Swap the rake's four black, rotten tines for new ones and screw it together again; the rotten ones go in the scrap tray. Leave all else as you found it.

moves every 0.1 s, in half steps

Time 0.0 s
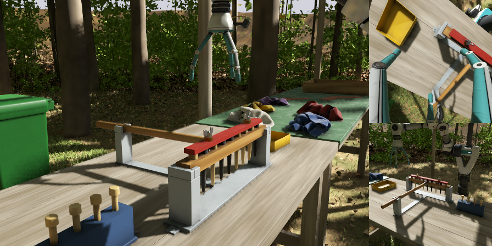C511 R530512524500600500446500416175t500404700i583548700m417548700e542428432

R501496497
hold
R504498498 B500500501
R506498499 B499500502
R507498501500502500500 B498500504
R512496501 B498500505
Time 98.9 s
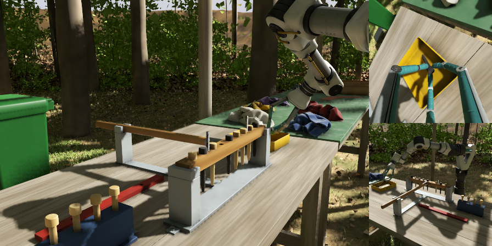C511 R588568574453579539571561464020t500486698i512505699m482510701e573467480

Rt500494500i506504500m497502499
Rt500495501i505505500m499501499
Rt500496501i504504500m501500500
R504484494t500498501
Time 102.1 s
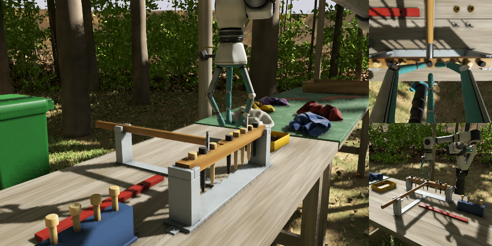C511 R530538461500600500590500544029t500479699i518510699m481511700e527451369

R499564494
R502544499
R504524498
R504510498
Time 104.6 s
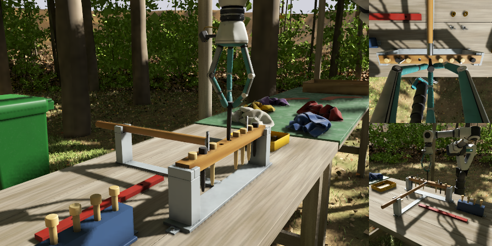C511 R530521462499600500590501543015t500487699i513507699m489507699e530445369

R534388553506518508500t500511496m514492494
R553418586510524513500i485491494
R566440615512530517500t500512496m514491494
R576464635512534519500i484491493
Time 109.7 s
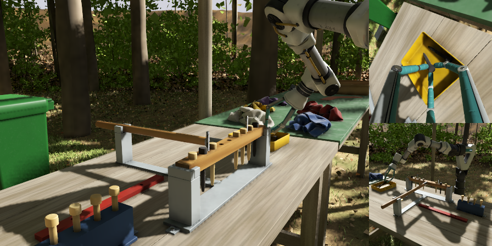C511 R584568569452579538571561465018t500487698i515508699m486509700e571462477

Rt500498500i501501500m499501500
Rt500495501i504502500m495503500
Rt500495501i504502500m496502500
Rt500495501i502501500
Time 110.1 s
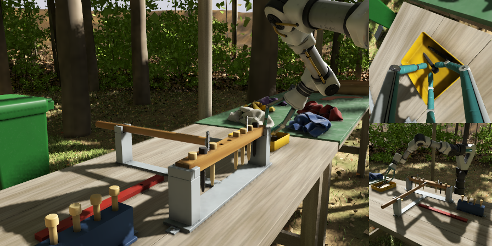C511 R584568569452579538572560465027t500482699i518510699m482511700e571462477

R503488497
R509464492502498499500
R516434486501496497500
R520400485502490490500
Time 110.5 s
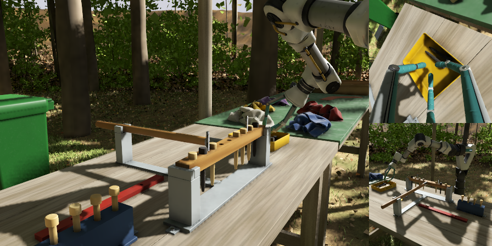C511 R585565569452579538572560466030t500479699i519510699m482511700e570461476

R514382483502484484500
R500386474503482481500
R483406455503480481500t500499500
R457428423503478481500e446442436
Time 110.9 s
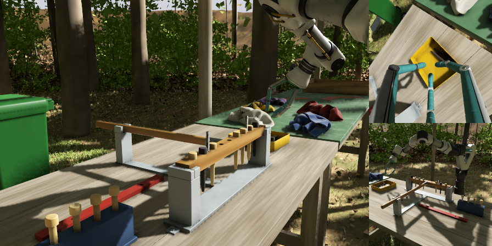C511 R586550566455582536579555472030t500479699i519510699m482511700e564454470

R438442394502474480500e432434414
R423452370500472476500
R419460359500470474500
R416464353500470474500
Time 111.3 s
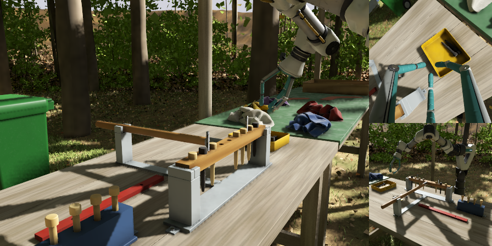C511 R575540547462587531588544486030t500478699i519510699m482511700e552443454

R416466353500468474500
R416466353499468477500
R416466353497466477500
R419468354497466477500
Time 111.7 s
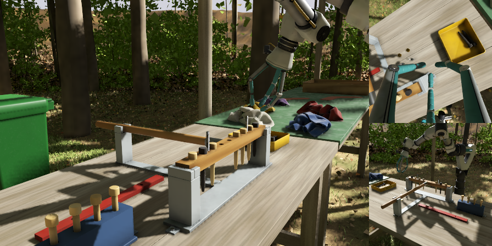C511 R562535525469591526595532501030t500478699i519510699m482511700e539437431

R417468355497466477500
R417470355497466477500e460498343
R416472353495466478500
R418478352493466479500
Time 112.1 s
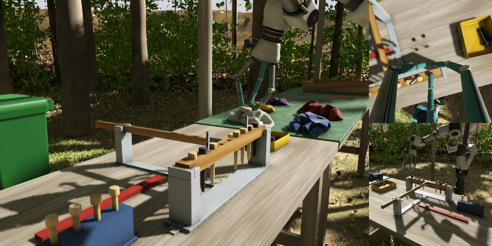C511 R549531502476595520596520518030t500478699i519510699m482511700e532436405

R418482352493466479500
R416488353493466479500
R416494353491466480500
R416496353492466482500
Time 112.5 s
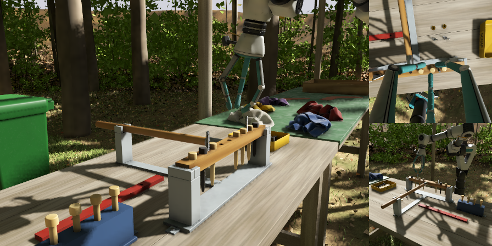C511 R536529479485598513593510535030t500478699i519510699m482511700e530439380

R416498353490466482500
R416498353490466482500
R416498353490466482500
R417500355488466483500
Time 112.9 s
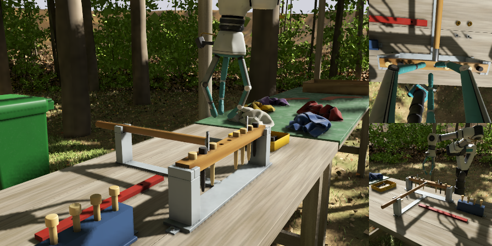C511 R523530456493600506586503551030t500478699i519510699m482511700e534444359

R423506363489466485500
R437522386491472489500
R454542415492480492500
R473564448
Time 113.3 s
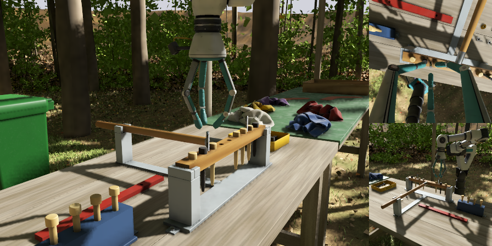C511 R513531438499600502577500563030t500478699i519510699m482511700e538448347

R489576474
R498570490
R501552497
R502530499
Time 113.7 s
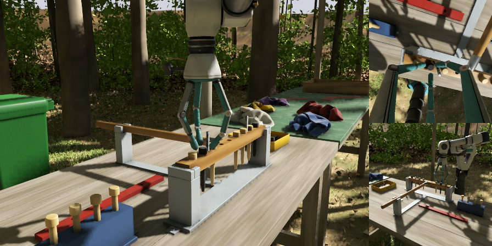C511 R511543433500600500575500566030t500478699i519510699m482511700e536454345

hold
hold
R504500498
hold
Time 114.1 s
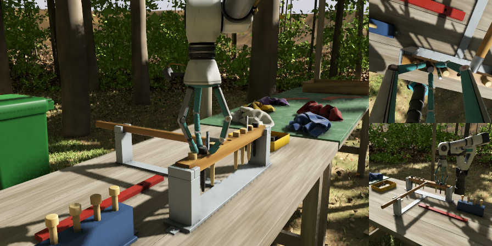C511 R511546433500600500575500566030t500478699i519510699m482511700e536455345

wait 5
R504498500
hold
hold
R504496498
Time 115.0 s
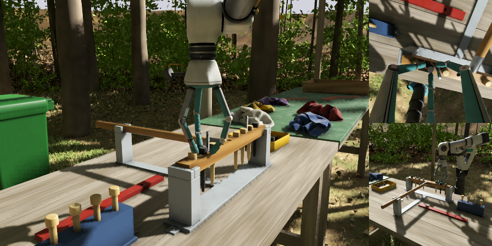C511 R511546433500600500575500566030t500478699i519510699m482511700e536455345

Re500492504
hold
Ri499500500m502498499
Rt500504500i496498500m505496499
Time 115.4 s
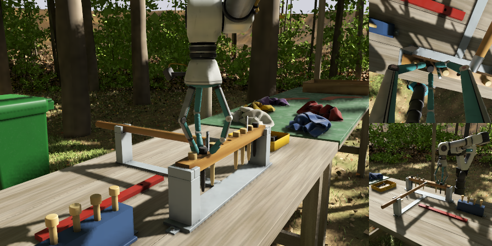C511 R511546433500600500575500566029t500478699i518510699m483510700e536454346

hold
Rt500504500i496498500m504497500
Rt500504500i496498500m504498500
Rt500504500i496498500m504498500
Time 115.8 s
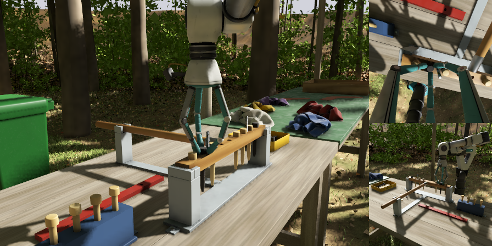C511 R511546433500600500575500566018t500484699i513508700m488507700e536454346

Rt500504500i496498500m500501500
R502484499t500503499i495497498m505497498
R502462499t500509497i488493495m513493495
R502426499t500511496i485490493m516490493
R503390497t500509497i487492495m513492495
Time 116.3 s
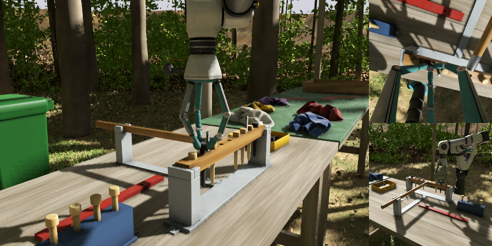C511 R511541433500600500575500566015t500485699i512507699m489506699e537452346

R504362498i487492495
R504344500501502502500t500510497m513493495
R510346507503508503500t500510496i486492494
R516360517505516507500m514492494
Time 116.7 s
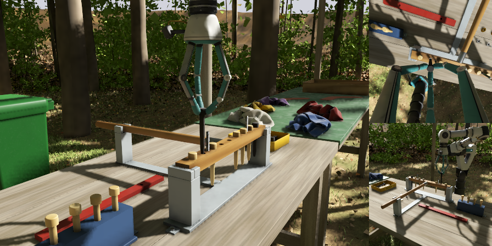C511 R511520434499600500576500565015t500485699i512507699m489506699e542442346

R526394534506520508500t500510496
R536432556506522508500i485491494
R550466585507524510500t500511497m515492494
R564486612507528512500m515491494
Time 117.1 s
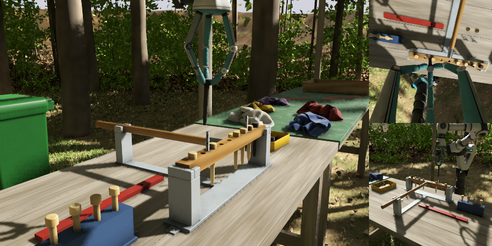C511 R515506441495600504583502556015t500485698i512507699m489506699e544436349

R574498629509532516500i484490493
R581502639510534518500t500512496m516491494
R584504642508534518500
R584502642508534518500t500513496i483490493m517491493
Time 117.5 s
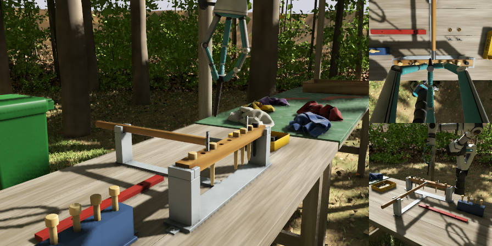C511 R525506463487599509591508541014t500485699i512507699m489506699e540431363

R585504644508534518500t500514495i482489492m518490492
R585504644508534518500
R585508644506534519500
R584514642506534519500t500513496
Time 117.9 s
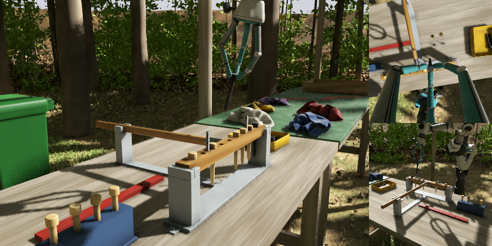C511 R537507486479597515596517525014t500486698i512507699m489506699e539426383

R584518642505534522500
R583524640505534522500
R583532640505534522500
R582542637503534523500
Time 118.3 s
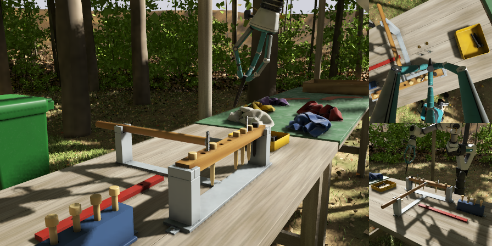C511 R548510506472594521596526509014t500486698i512507699m489506699e542423407

R578554634503532523500
R577566630501532523500
R575574627502532525500
R574578625502532525500
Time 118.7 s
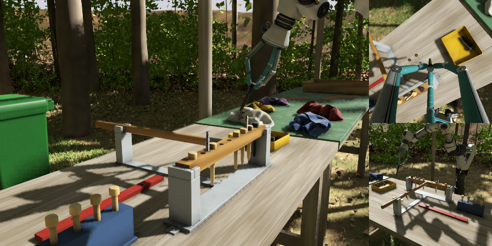C511 R559518528465590526592538493014t500486699i512507699m489506699e549425430

R574580625500532526500
R574580625500532526500
R571582624499530527500e560586642
R570584620499528527500e558602634
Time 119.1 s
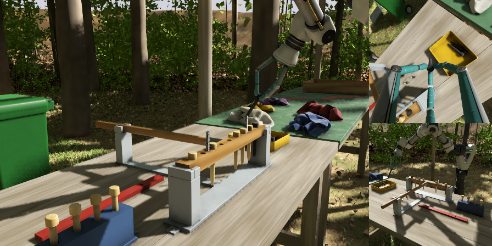C511 R571532550457584533582551476014t500486699i512507699m489506699e559433453

R558580599499526522500e545606613
R545572574499522518500e533598586
R530552544501514513500e518574556
R518528521501508508500e510548533
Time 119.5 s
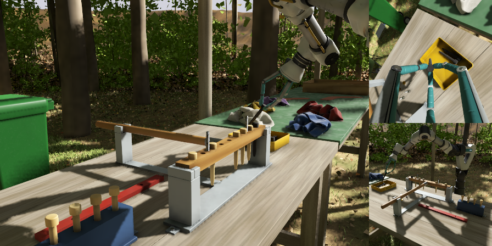C511 R578544565453580537573559466014t500486699i512507699m489506699e564447467

hold
hold
R501498497
hold
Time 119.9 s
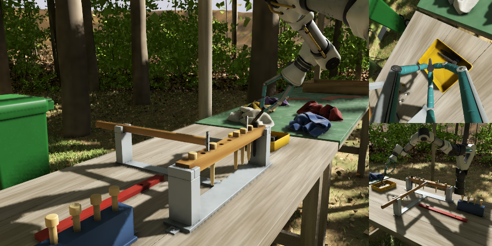C511 R579546566452579538571561465014t500486699i512507699m489506699e565449469

hold
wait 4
R499520498
R499544498
R501572497
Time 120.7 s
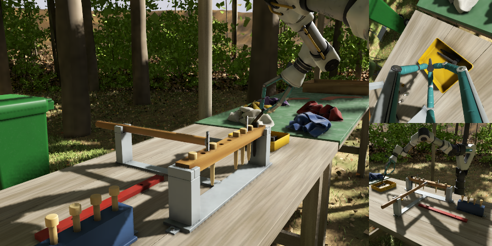C511 R579548566452579538571561465014t500486699i512507699m489506699e565450469

R504584498
R505582496
R507572495
R508560492
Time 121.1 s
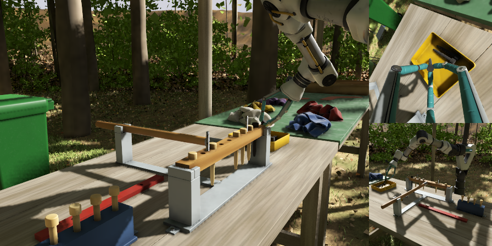C511 R579561566452579538571561465014t500486699i512507699m489506699e567455473

R508552492
R507536495
R505522496i482486492m516491494
Rt500511497i485487493m513493495
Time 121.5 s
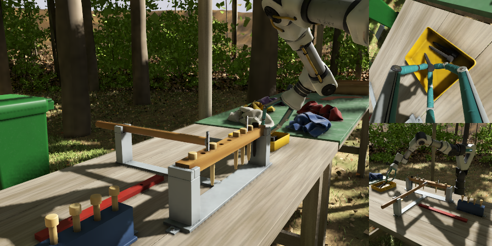C511 R580568565451579538571561465015t500486698i512509699m490505699e568459475

hold
Rt500510497m515494494
hold
Rt500508498i488491495m512495496
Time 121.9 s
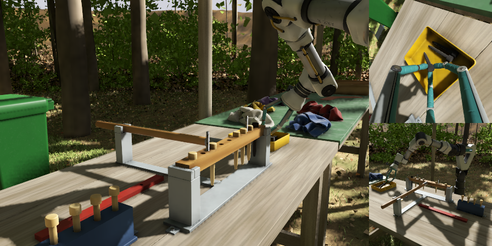C511 R580568565452579539571561465015t500485698i513508699m489506699e569459475

Rt500503499i496497498m503498498
Rt500499500i500501500m499499500
Ri501501500m498500500
Rt500498500i501501500m498500500
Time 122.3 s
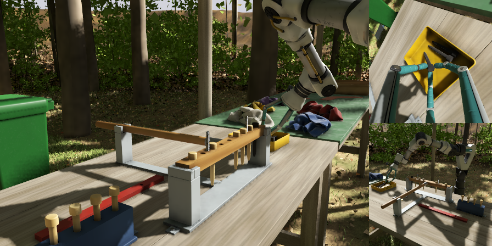C511 R580568565452579538571561465018t500484699i514509700m488506699e569459475

Rt500498500i502501500m498501500
Rt500496500i503501500m497501500
Ri503501500m495503500
Rm496503500
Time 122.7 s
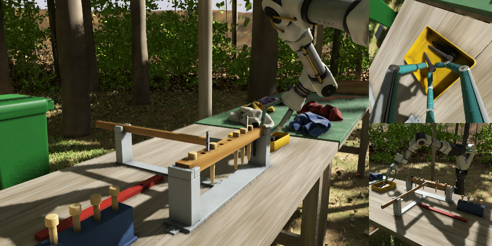C511 R580568565452579538571561465026t500480699i517511700m484508699e568459475

hold
R505484496t500499501
R511460491501500497500m500501500
R516428486500494491500
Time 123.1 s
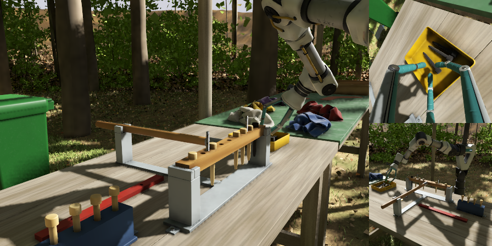C511 R580567565452579538572561465029t500479700i518511700m482510699e568458474

R518394486500482480500
R510382483501474471500
R500390474500472470500
R484408453499470468500e456460449
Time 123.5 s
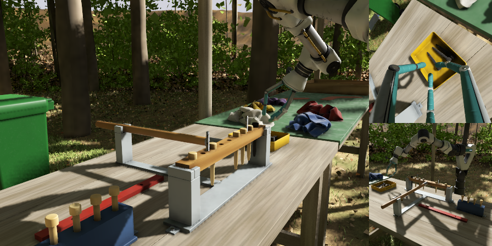C511 R582551562458584534582551474029t500479700i518511700m482510699e562452468

R463428420496464467500
R448440392495458463500
R437450370494454461500
R432456359491452460500
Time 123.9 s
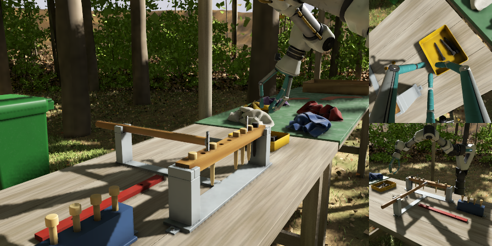C511 R576542548469592525593534491030t500479700i518511700m482510699e551444455

R430460356489450459500
R432462355487448460500
R430464354484446463500
R432466355483446466500
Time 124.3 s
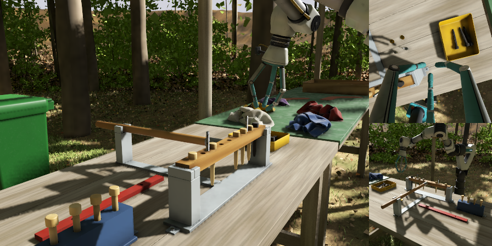C511 R566536525484598514598514516030t500479700i518511700m482510699e538440433

R434472359481448467500
R442484372482454473500
R453502398485466480500
R470526430490480487500
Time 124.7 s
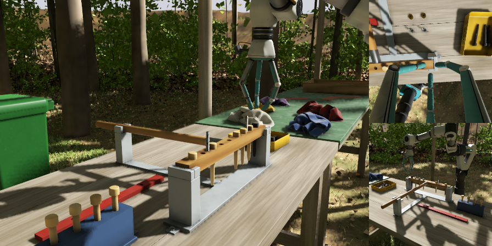C511 R557533504498600503592501540030t500479700i518511700m482510699e531440415

R485552461493490494500
R494564481
R499560494
R503544497
